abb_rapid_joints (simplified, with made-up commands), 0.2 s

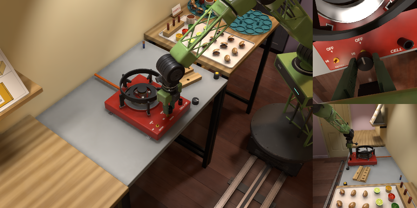R joints -17 42 88 0 51 69, 896 261 907, -1 0 -100, -78 -62 1, 33. Torso joints 545. Base. Camera 1144 1233 1998, -13 -68 -72, -98 19 0
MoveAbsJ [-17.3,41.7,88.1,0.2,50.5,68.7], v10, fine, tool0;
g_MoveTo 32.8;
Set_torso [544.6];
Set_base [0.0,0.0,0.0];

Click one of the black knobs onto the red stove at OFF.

MoveAbsJ [-17.2,42.3,87.9,0.7,49.9,67.8], v50, fine, tool0;
g_MoveTo 24.0;
